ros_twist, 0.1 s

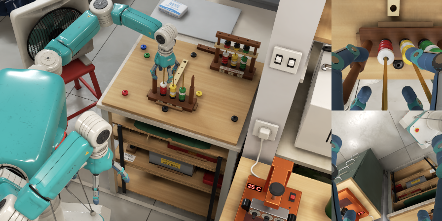R 349 -296 1197, 0 0 -100, 0 100 0, 126, tips 0 -73 123, 72 0 123, 0 72 123, -72 0 123. L 491 403 906, 0 0 -100, 89 46 0, 63, tips 0 38 123, 37 0 123, 0 -38 124, -38 0 123. Base. Camera 543 -1028 2349, -2 65 -76, 100 6 3

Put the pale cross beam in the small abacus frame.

right_twist: {linear: {x: 0.000, y: 0.000, z: 0.000}, angular: {x: 0.00, y: 0.00, z: 0.00}}
right_gripper: {position: 0.126}
right_thumb: {thumb_x: 0.000, thumb_y: 0.000, thumb_z: 0.000}
right_index: {index_x: 0.000, index_y: 0.000, index_z: 0.000}
right_middle: {middle_x: 0.000, middle_y: 0.000, middle_z: 0.000}
right_ring: {ring_x: 0.000, ring_y: 0.000, ring_z: 0.000}
left_twist: {linear: {x: 0.001, y: 0.005, z: 0.211}, angular: {x: -0.04, y: -0.01, z: -0.04}}
left_gripper: {position: 0.063}
left_thumb: {thumb_x: 0.000, thumb_y: 0.000, thumb_z: 0.000}
left_index: {index_x: 0.000, index_y: 0.000, index_z: 0.000}
left_middle: {middle_x: 0.000, middle_y: 0.000, middle_z: 0.000}
left_ring: {ring_x: 0.000, ring_y: 0.000, ring_z: 0.000}
cmd_vel: {linear: {x: 0.000, y: 0.000}, angular: {z: 0.00}}
